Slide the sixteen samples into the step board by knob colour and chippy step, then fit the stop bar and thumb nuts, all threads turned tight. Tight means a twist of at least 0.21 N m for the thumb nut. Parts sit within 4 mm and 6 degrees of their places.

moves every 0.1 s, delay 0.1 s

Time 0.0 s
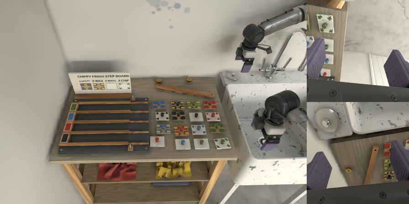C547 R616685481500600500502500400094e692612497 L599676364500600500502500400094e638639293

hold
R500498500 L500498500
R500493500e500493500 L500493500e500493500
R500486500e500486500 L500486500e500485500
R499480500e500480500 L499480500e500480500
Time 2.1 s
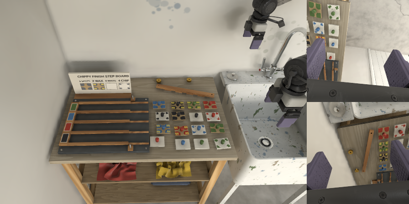C547 R616650481500600500502500400094e692577497 L599641364500600500502500400094e638604293

hold
hold
hold
R501501498
R504504490500498499500
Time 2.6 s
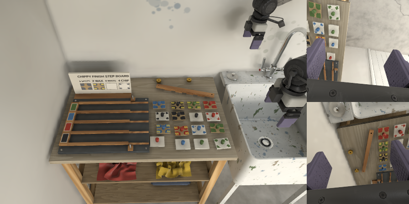C547 R616650481500600500502500400094e692578497 L599641364500600500502500400094e638604293

R509509477499496498500e503512494
R515513463498494496500e506521488
R522516450497492495500e508528483
R526515439497490496500e512534479
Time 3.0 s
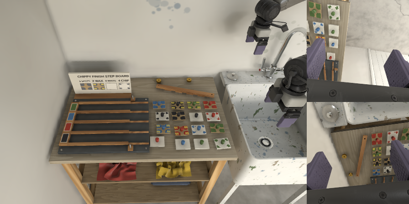C547 R620653471503600499507499400094e693583494 L599641364500600500502500400094e638604293

R530512431497489497500e515538473
R532506428497490497500e518539468
R533499428496491499500e520539464
R533492431496493500500e523537461
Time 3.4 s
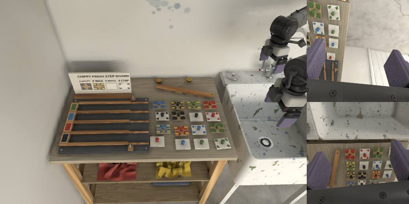C547 R632658442509599495522494403094e699599483 L599641364500600500502500400094e638604293

R532485437497495501500e524533458
R528480445497498503500e525528458
R525477453497500503500e524524459
R522477463497502502500e521519462
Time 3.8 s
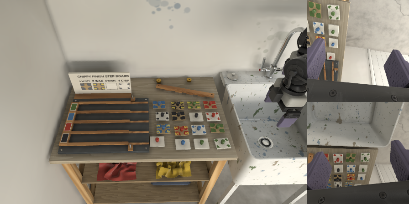C547 R646652415507599491530489405094e710613465 L599641364500600500502500400094e638604293

R517479472498503502500e518514468
R513482480498503502500e514510475
R509487487e510506482
R504494494499501501500
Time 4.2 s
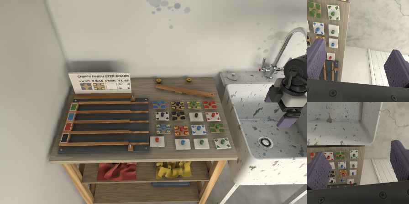C547 R654643401503599488527487404094e718620451 L599641364500600500502500400094e638604293

R501498498
hold
hold
hold
B501500498
